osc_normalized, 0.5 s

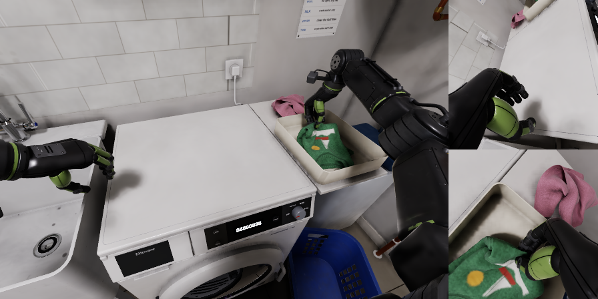R 549 -516 912, -43 -1 -90, 90 2 -43, 0, tips 15 42 122, 21 57 125, 4 57 125, -13 52 122, -27 54 109. L 449 158 976, 22 -5 -97, -45 88 -15, 35, tips 15 -22 124, 21 -72 125, 4 -71 125, -12 -72 122, -27 -74 109. Base. Head -18 42. Camera 102 -27 1317, 71 -23 -67, -31 -95 0

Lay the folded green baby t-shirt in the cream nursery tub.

[0.012, 0.008, -0.035, -0.001, -0.003, 0.077, 1.00, 0.000, 0.000, 0.000, 0.000, 0.000, 0.000, 0.000, 0.000, 0.000, 0.000, 0.000, 0.000, 0.000, 0.000, 0.000, 0.000, 0.000, 0.000, 0.000, 0.000, 0.000, 0.27, 0.000, 0.000, 0.000, 0.000, 0.000, 0.000, 0.000, 0.000, 0.000, 0.000, 0.000, 0.000, 0.000, 0.000, 0.000, 0.000, 0.000, 0.000, 0.000, 0.000]
